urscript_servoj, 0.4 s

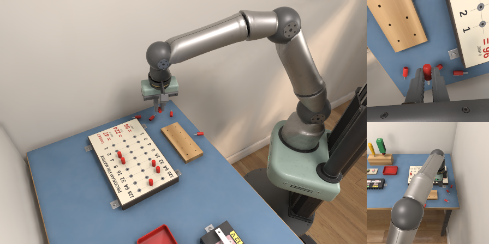R joints -16 29 18 77 -19 75 -88, 568 233 918, 10 -14 -99, 82 57 0, 10. Torso joints 332. Base. Camera 299 847 1499, 20 -69 -70, -95 -31 3
servoj([-0.2718, 0.5090, 0.3131, 1.3518, -0.3306, 1.3019, -1.5443])
rq_move(231)
set_torso([0.332])
set_base([0.000, 0.000, 0.0000])

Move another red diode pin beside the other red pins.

servoj([-0.2752, 0.5721, 0.2279, 1.4259, -0.3152, 1.2056, -1.2457])
rq_move(254)
set_base([0.000, 0.000, -0.0001])
